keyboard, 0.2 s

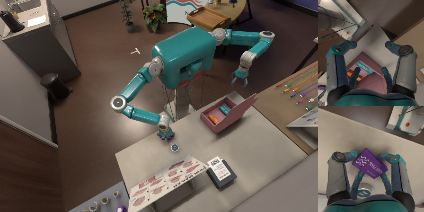R -62 1023 437, 1 100 0, 100 -1 -1, 69, tips 0 -42 123, 28 0 123, 0 40 123, -29 0 123. L 474 869 762, 0 100 -1, 85 0 52, 84, tips 0 49 123, 49 0 123, 0 -49 123, -49 0 123. Base. Camera 1035, -9 82 56, 99 11 0

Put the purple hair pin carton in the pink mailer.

R> x1 thumb 0 1 0 index 1 0 0 ring -2 0 0 L> x1
